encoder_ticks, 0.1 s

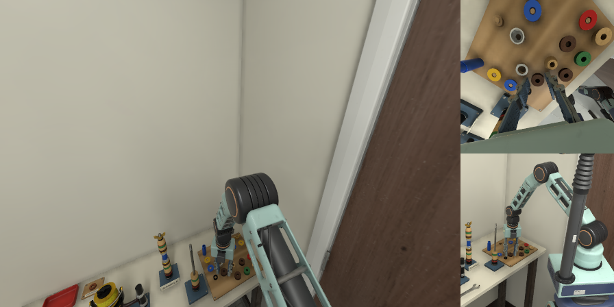R joints -35 53 -1 97 2 30 29, 453 290 24, 0 0 -100, 7 -100 0, 41. Torso joints 393. Base. Camera 10 156 799, 90 21 -38, 22 -97 0
1651,2649,2039,3155,2067,2386,2380,41,393,0,0,2048

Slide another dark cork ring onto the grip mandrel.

1651,2649,2039,3154,2067,2387,2380,24,393,0,0,2048
